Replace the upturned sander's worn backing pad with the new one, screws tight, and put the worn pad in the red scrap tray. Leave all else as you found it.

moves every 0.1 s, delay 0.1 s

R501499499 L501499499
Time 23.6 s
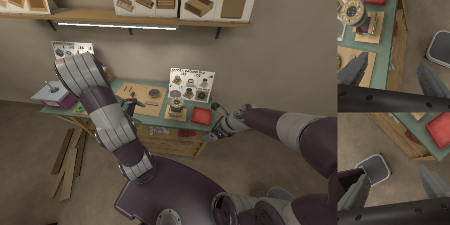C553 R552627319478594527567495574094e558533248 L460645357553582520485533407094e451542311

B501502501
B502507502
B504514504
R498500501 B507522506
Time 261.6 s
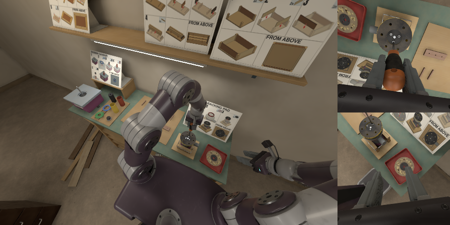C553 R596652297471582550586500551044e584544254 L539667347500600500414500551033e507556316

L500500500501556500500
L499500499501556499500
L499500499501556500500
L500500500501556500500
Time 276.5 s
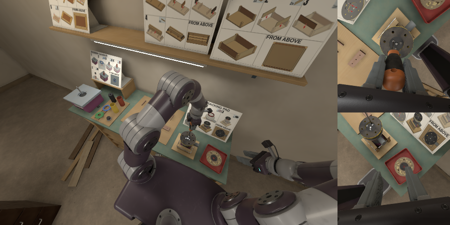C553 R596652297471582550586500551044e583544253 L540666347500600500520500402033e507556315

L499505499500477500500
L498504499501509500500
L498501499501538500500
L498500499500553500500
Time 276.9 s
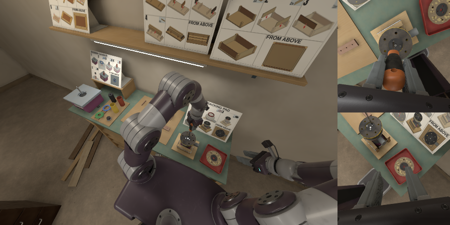C553 R596652297471582550586500551044e583544253 L540668347500600500532500405033e507557315

L498500499500555500500
L498500499500556500500
L498500499500556500500
L498500500500556500500
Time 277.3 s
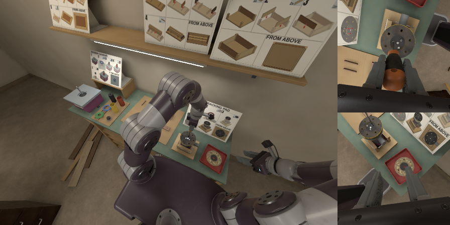C553 R596652297471582550586500551044e584544253 L540668347500600500454500411033e507557315

L498500500501556500500
L498500500501555500500
L499500500501556501500
L499500500501556501500
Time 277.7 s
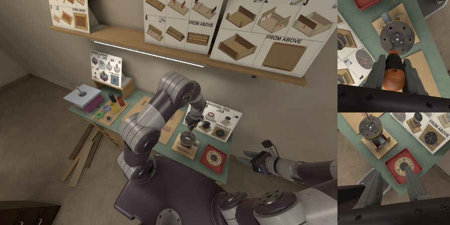C553 R596652297471582550586500551044e584544254 L539668347500600500404500472033e507557315

L499500500501556500500
L499500501500556500500
L499500501500556500500
L500500500501555500500
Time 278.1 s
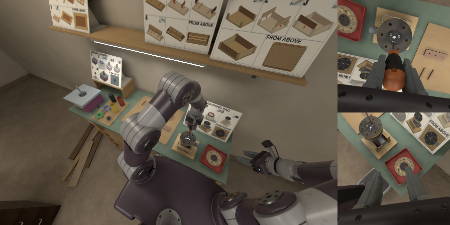C553 R596652297471582550586500551044e584544253 L539668348500600499414500551033e507557316

L500500499501555500500
L500500499501556500500
L500500500501557500500
L500500500500556500500
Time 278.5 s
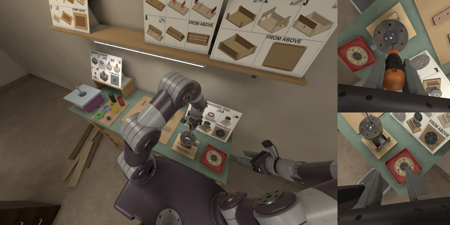C553 R596652297471582550586500551044e584544253 L540668348499600500477500597033e507557316

L500500500500556500500
L499500499500556499500
L499500499500556499500
L500500498501556500500
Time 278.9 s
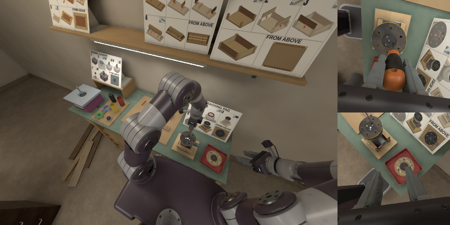C553 R596652297471582550586500551044e584544253 L540668348500600500556500583033e507557316

L500500498501552500500
L499500499500533500500
L499500500500512499500
L499500499500502499500
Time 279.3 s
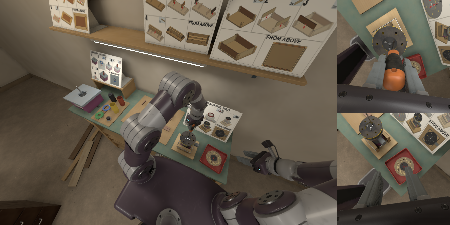C553 R596652297471582550586500551044e583544254 L540668348499600500593500538033e507557316

L499500499
hold
L499499499500498500500
L499496500500492500500
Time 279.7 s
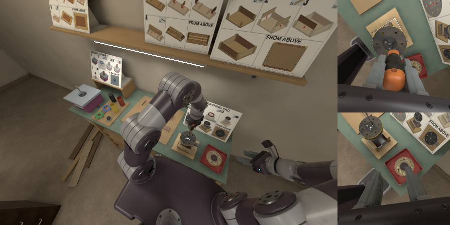C553 R596652297471582550586500551044e584544253 L540668348500600501593500537033e507557315

L499493500500482499500
L498494500499465499500
L497497499499451500500
L498499499500444500500
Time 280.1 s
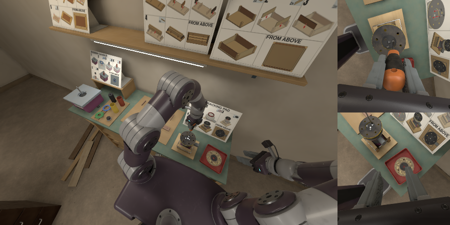C553 R596652297471582550586500551044e583544253 L540666348500600500573500568033e506556315

L499499499500443500500
L499499499500443499500
L498499499500443499500
L498499499499443500500
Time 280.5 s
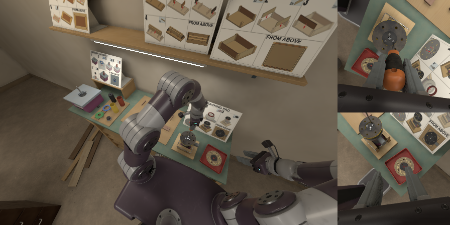C553 R596652297471582550586500551044e583544253 L540666348500600500499500600033e506556315

L498499499499443500500
L498499499500443499500
L498499498500442499500
L499499498500442499500
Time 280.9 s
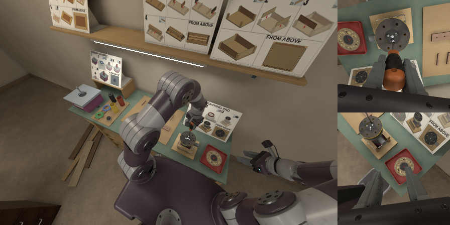C553 R596652297471582550586500551044e583544253 L539666347500600500426500567033e506556315

L499499498500443500500
L499499499500443500500
L499499499500443499500
L499499499500443499500
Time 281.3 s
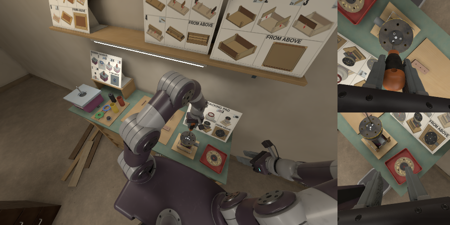C553 R596652297471582550586500551044e583544253 L539666347499600500400499490033e506556315

L499499498500442499500
L499498499500443499500
L499499499500443499500
L500499499500442499500
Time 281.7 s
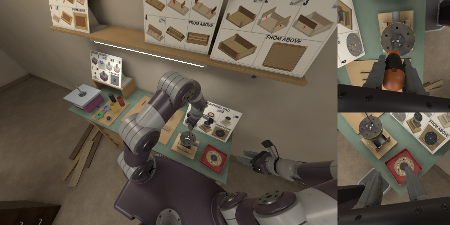C553 R596652297471582550586500551044e583544253 L539666347500600500440500420033e506556315

L500499499500442500500
L499498499500443500500
L499499500500445499500
L499503500500458499500
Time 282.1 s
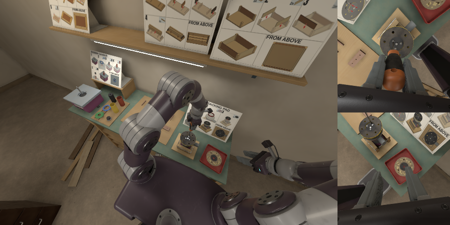C553 R596652297471582550586500551044e583544253 L540666347500600500520500402033e507556315

L499507499500477500500
L498505499500510500500
L498502499501539500500
L498501499501555500500
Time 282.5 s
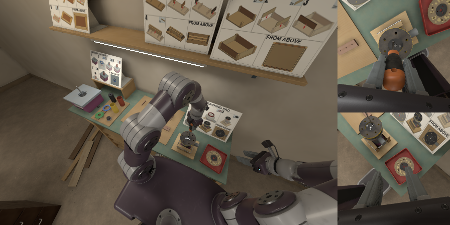C553 R596652297471582550586500551044e584544253 L540668347500600500533500405033e507557315

L498501499501558501500
L498501500500558501500
L498501500500559501500
L498501500500559500500
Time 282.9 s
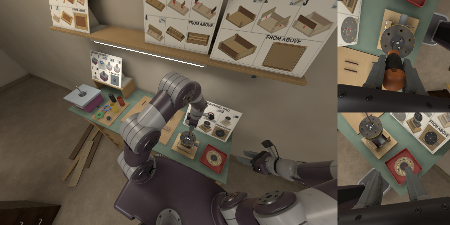C553 R596652297471582550586500551044e584544254 L540668347500600500453500412033e507557316

L498501500501559500500
L498501500501558500500
L498501500501558500500
L499501501501559500500
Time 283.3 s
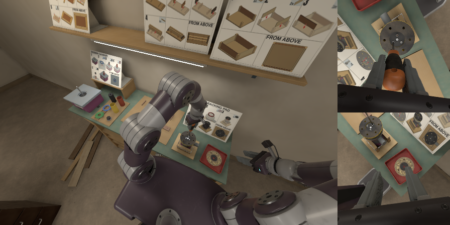C553 R596652297471582550586500551044e584544254 L540668347500600500403500475033e507557316

L499501501501558500500
L499501501501558500500
L499501501501558500500
L500501500501558500500
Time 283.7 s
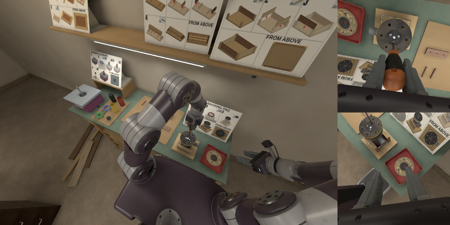C553 R596652297471582550586500551044e584544254 L539668347500600500417500555033e507557316

L500501500501558500500
L500501500501559500500
L500501500500559500500
L500501500500558500500
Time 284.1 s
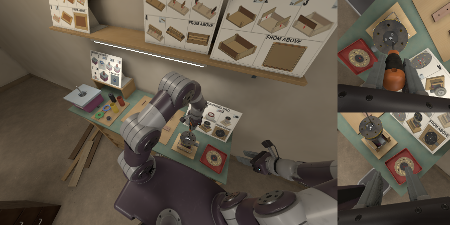C553 R596652297471582550586500551044e584544254 L540668348499600500485500599033e507557316

L500501499500558500500
L500501499500559499500
L500501498500559499500
L500501498500560500500
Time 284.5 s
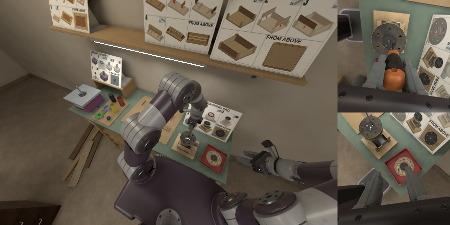C553 R596652297471582550586500551044e584544253 L540668348499600500561500579033e507557316

L500501498500561500500
L499501498500560500500
L499501498500556500500
L498501499500537500500
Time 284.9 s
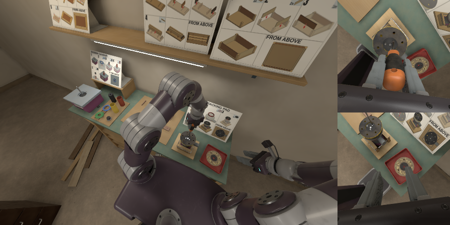C553 R596652297471582550586500551044e584544253 L540668348499600501600501509033e507557316

L498501499500517500500
hold
hold
L499501499500519500500
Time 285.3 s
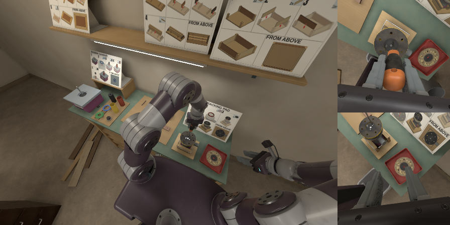C553 R596652297471582550586500551044e584544254 L540668348500600501599500488033e507557315

L499501499500532500500
L499501499500526500500
hold
hold
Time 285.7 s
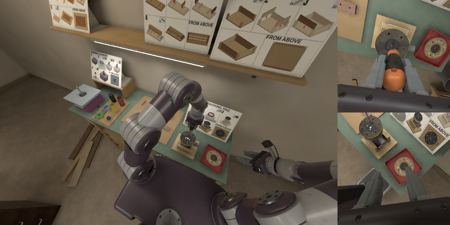C553 R596652297471582550586500551044e584544254 L540668347500600501593501462033e507557315

hold
L498498499500501500500
L498494499500498500500
L498491499499496500500
L498489499499493500500
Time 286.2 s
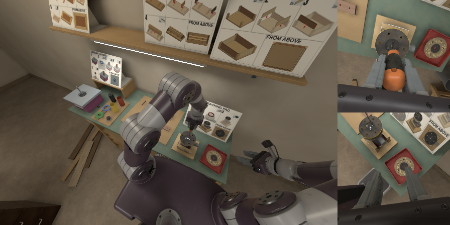C553 R596652297471582550586500551044e583544253 L540668347500600501593500463033e507557315

L498493498500484500500
L498497498500474500500
L498499499500460500500
L497500499500448500500
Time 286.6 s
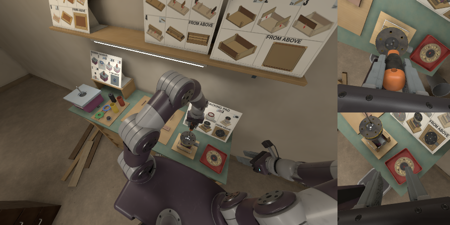C553 R596652297471582550586500551044e584544253 L540665347500600500599500485033e506555314

L496499498500442499500
L496499497500441499500
L496499498500441500500
L497499498499440500500
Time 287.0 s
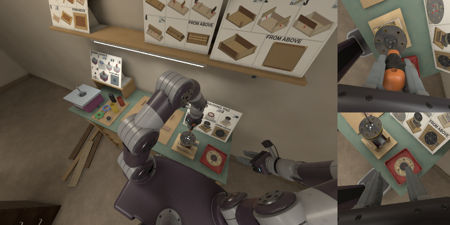C553 R596652297471582550586500551044e583544253 L539665346500600500580500560033e505555314

L497499498499441500500
L497499498500441500500
L497499498500441500500
L497499498500441499500
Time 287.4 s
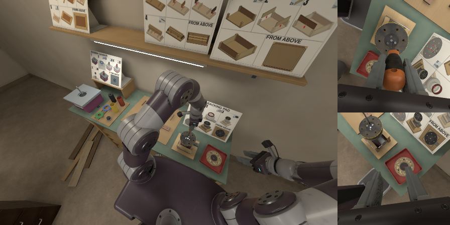C553 R596652297471582550586500551044e583544253 L538665346499600500506500600033e505555314

L496499498500441499500
L496499497500440499500
L496498497500440499500
L496499498499441500500
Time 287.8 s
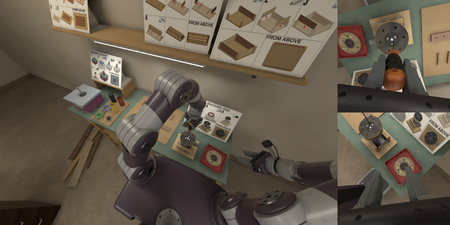C553 R596652297471582550586500551044e584544253 L537665345500600500428500570033e505554313

L497499498499441500500
L497499498500441499500
L497499498500441499500
L496499497500441499500
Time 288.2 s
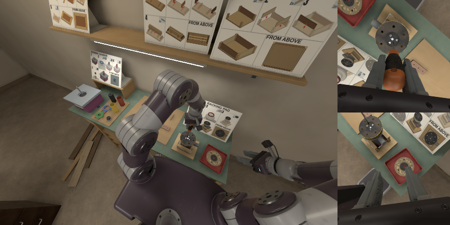C553 R596652297471582550586500551044e583544253 L536665345500600500400500490033e504554313

L496499498500441500500
L496499498500441500500
L497499498500440499500
L497499498500440499500
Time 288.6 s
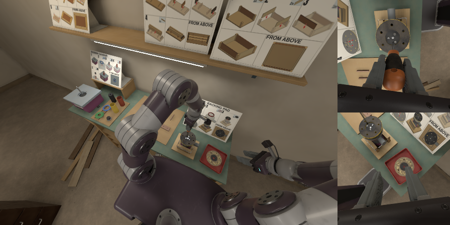C553 R596652297471582550586500551044e584544253 L535665344500600500442500418033e504554313

L497499498500441500500
L496499498500443500500
L497499498500453500500
L497499498500465499500
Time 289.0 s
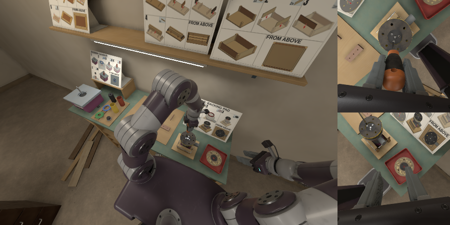C553 R596652297471582550586500551044e584544253 L534665344500600500523500403033e503553312

L498499499500481500500
L498499499500493500500
hold
hold
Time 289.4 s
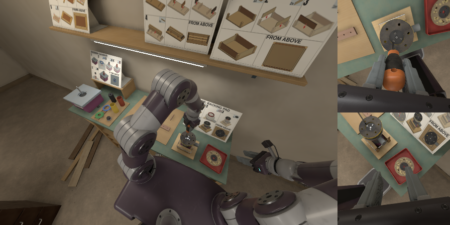C553 R596652297471582550586500551044e584544253 L534665344500600500554500416033e503553312

L499500499
L500501499
hold
L499501499
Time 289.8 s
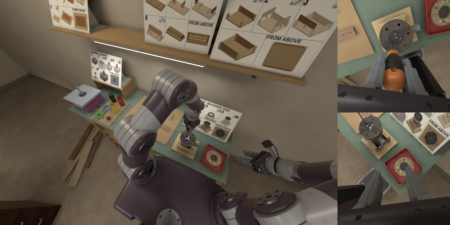C553 R596652297471582550586500551044e584544253 L534665344500600500554500416033e503553312

L499503499
L499505499500503500500
L499503499500522500500
L498501498500543500500
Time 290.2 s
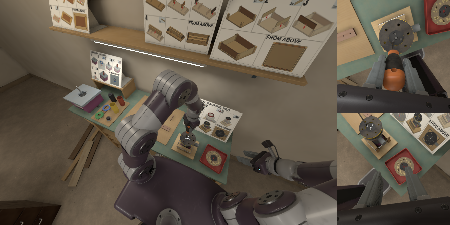C553 R596652297471582550586500551044e584544253 L534667344499600500549500413033e504554313

L498501498500554500500
L498500499500556500500
L498500499500556500500
L498500499500555500500
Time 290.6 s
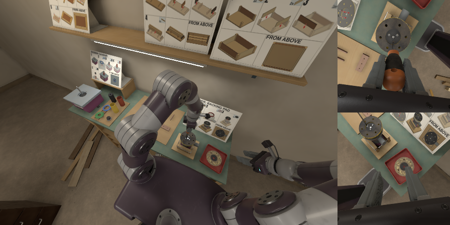C553 R596652297471582550586500551044e584544254 L534667343500600500475500403033e504554313

L498500499500555500500
L498500500500556500500
L498500500500556501500
L499500500500557501500
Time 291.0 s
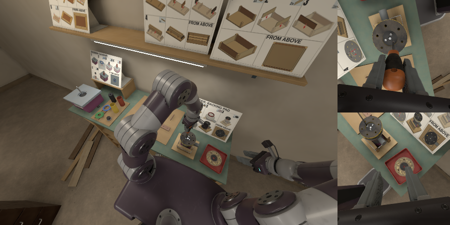C553 R596652297471582550586500551044e584544253 L534667343500600500413500451033e503554313

L499500500501556500500
L498500500501556500500
L498500500500556500500
L499500500500556500500
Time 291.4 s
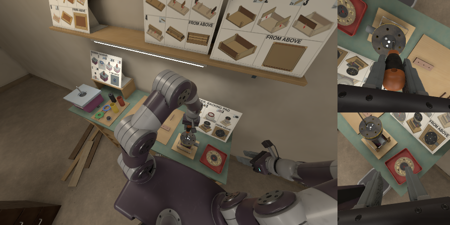C553 R596652297471582550586500551044e584544254 L533667343500600500405500530033e503554313

L499500500500556500500
L500500500501556500500
L500500500501556500500
L500500499501556500500
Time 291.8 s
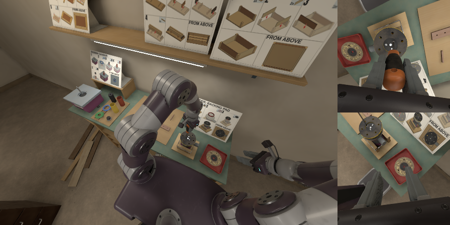C553 R596652297471582550586500551044e584544253 L534667344500600500456500590033e503554313

L500500499500556500500
L500500499500556500500
L500500499500556500500
L500500499500556500500
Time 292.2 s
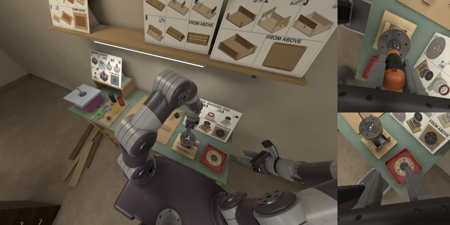C553 R596652297471582550586500551044e584544253 L534667344500600500536500593033e504554313

L500500499500556500500
L500500498500552500500
L499500498500533500500
L499500499
